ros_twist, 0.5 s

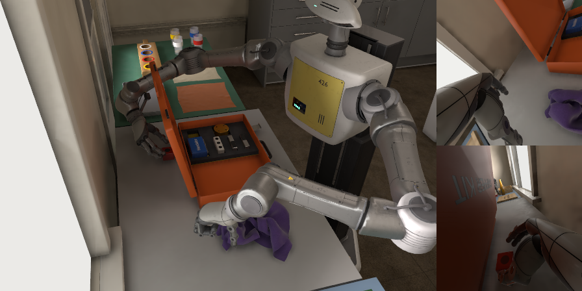R 536 -331 52, -56 49 -67, 66 75 0, 64, tips 12 11 134, 25 91 136, 6 91 135, -11 43 71. L 641 180 133, -1 0 -100, -58 82 1, 63, tips 10 3 134, 17 -105 136, 7 -47 80, -11 -43 71. Base. Camera 994 706 938, -44 -65 -62, -83 56 0

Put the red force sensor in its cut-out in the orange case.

right_twist: {linear: {x: -0.014, y: 0.005, z: -0.048}, angular: {x: 0.00, y: 0.00, z: 0.00}}
right_gripper: {position: 0.063}
right_thumb: {thumb_x: 0.000, thumb_y: 0.000, thumb_z: 0.000}
right_index: {index_x: 0.000, index_y: 0.000, index_z: 0.000}
right_middle: {middle_x: 0.000, middle_y: 0.000, middle_z: 0.000}
right_ring: {ring_x: 0.000, ring_y: 0.000, ring_z: 0.000}
left_twist: {linear: {x: 0.000, y: 0.000, z: 0.000}, angular: {x: 0.00, y: 0.00, z: 0.00}}
left_gripper: {position: 0.063}
left_thumb: {thumb_x: 0.000, thumb_y: 0.000, thumb_z: 0.000}
left_index: {index_x: 0.000, index_y: 0.000, index_z: 0.000}
left_middle: {middle_x: 0.000, middle_y: 0.000, middle_z: 0.000}
left_ring: {ring_x: 0.000, ring_y: 0.000, ring_z: 0.000}
cmd_vel: {linear: {x: 0.000, y: 0.000}, angular: {z: 0.000}}
